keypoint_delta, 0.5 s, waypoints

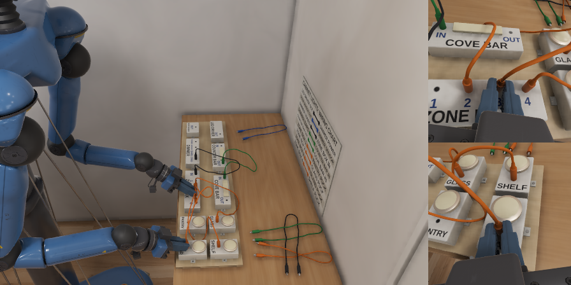R -97 996 759, 76 57 31, 38 0 -92, 10. L -80 996 1014, 81 57 -11, -13 0 -99, 10. Base. Camera 1059, 0 60 80, 100 -1 0

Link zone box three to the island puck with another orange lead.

R501499499503501491496501510 L502498499502500510499500490 B500500500
